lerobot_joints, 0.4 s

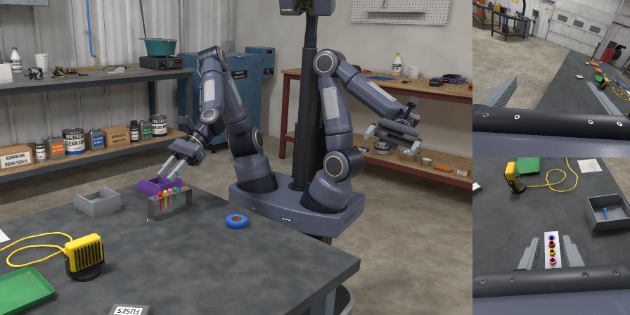R joints -15 19 10 114 85 -40 98, 551 -143 122, 80 -12 -59, -16 -99 0, 36. L joints 78 -38 -13 137 81 81 73, 254 392 255, 99 9 -7, 11 -97 21, 110. Torso joints 353. Base. Camera 1380 692 561, -78 -55 -31, -58 81 2
{"right_j1.pos": -14.6, "right_j2.pos": 18.8, "right_j3.pos": 9.9, "right_j4.pos": 113.6, "right_j5.pos": 85.3, "right_j6.pos": -40.2, "right_j7.pos": 97.6, "right_grip.pos": 33, "left_j1.pos": 78.2, "left_j2.pos": -38.3, "left_j3.pos": -13.1, "left_j4.pos": 136.8, "left_j5.pos": 81.3, "left_j6.pos": 80.7, "left_j7.pos": 73.2, "left_grip.pos": 100, "t1.pos": 352.5, "forward.pos": 0.0, "left.pos": 0.0, "turn_left.pos": 0.0}

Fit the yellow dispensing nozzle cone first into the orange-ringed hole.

{"right_j1.pos": -14.2, "right_j2.pos": 21.5, "right_j3.pos": 9.1, "right_j4.pos": 114.2, "right_j5.pos": 80.3, "right_j6.pos": -40.0, "right_j7.pos": 102.3, "right_grip.pos": 23, "left_j1.pos": 78.2, "left_j2.pos": -38.3, "left_j3.pos": -13.1, "left_j4.pos": 136.8, "left_j5.pos": 81.3, "left_j6.pos": 80.7, "left_j7.pos": 73.2, "left_grip.pos": 100, "t1.pos": 352.5, "forward.pos": 0.1, "left.pos": -0.1, "turn_left.pos": 0.0}
